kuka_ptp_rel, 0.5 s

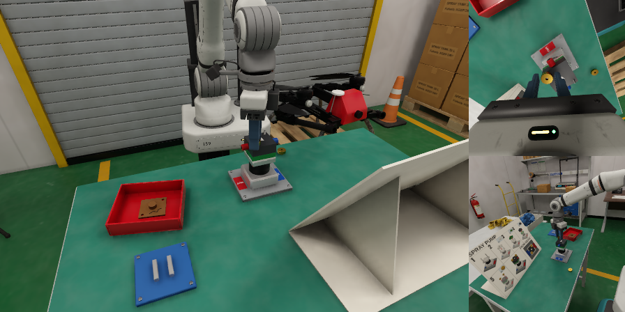R joints -6 17 99 0 64 -64, 560 50 141, 1 0 -100, -94 35 -1, 31. Torso joints 399. Camera 1066 -76 445, -82 13 -55, 17 99 -3

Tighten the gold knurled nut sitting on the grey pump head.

PTP_REL {A1 0.00, A2 -0.10, A3 0.03, A4 -0.01, A5 -0.01, A6 -34.28}
GRIP(15.3)
